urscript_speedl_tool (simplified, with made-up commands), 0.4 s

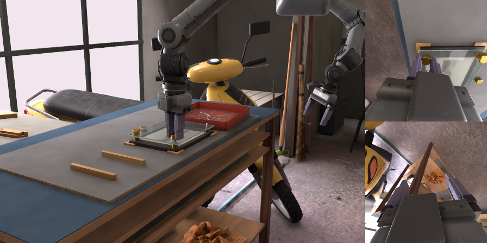R 577 428 1698, -28 95 11, 43 23 -87, 94. L -24 336 1138, 0 100 0, -74 0 68, 24. Base. Camera 1260, 0 25 97, 100 0 0

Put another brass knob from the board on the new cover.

right: speedl(in_tool([0.000, 0.000, 0.000, 0.00, 0.00, 0.00]), a=5)
right: rq_move(0)
left: speedl(in_tool([0.000, 0.000, 0.012, 0.00, 0.00, 0.00]), a=5)
left: rq_move(251)
set_base([0.000, 0.000, 0.000])
